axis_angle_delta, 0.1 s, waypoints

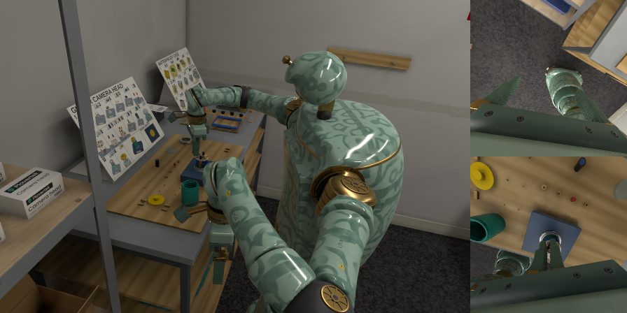R 439 -275 979, 0 0 -100, 31 -95 0, 7. L 341 271 1021, 0 0 -100, -1 -100 0, 110. Base. Camera 359 801 1586, -5 -87 -50, -100 2 8

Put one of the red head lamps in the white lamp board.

right position: 0.0 0.0 -0.4; gripper: 0.0
left position: 0.0 0.0 0.0; rotation: 0.25 0.43 0.87 0.6
base: 0.0 0.0 0.0
